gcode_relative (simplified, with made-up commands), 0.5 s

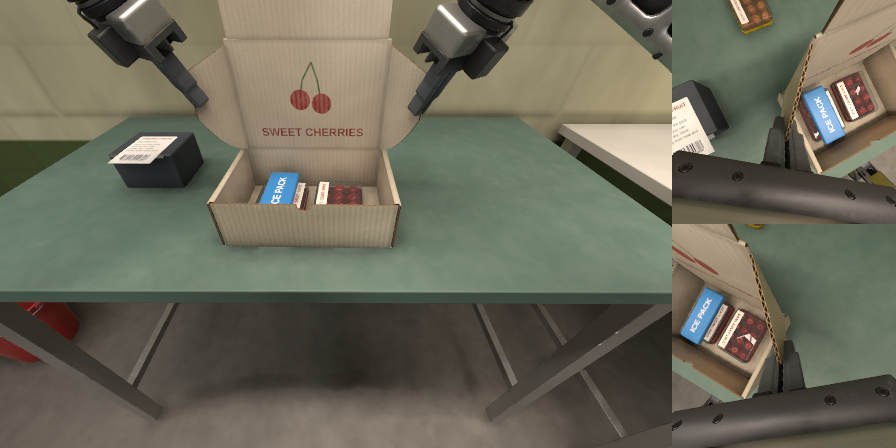R 537 -124 182, 37 29 -88, 62 -79 0, 2. L 545 205 192, 36 -29 -89, -63 -78 0, 2. Base. Head 0 41. Camera 124 0 310, 75 0 -66, 0 -100 0

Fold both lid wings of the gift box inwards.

T1 G91 G1 X-10.3 Y21.4 Z0.0 A0.1 B-0.1 C-19.4 S0.0
T2 G91 G1 X-10.2 Y-19.8 Z-0.1 A0.0 B-0.1 C19.7 S0.0
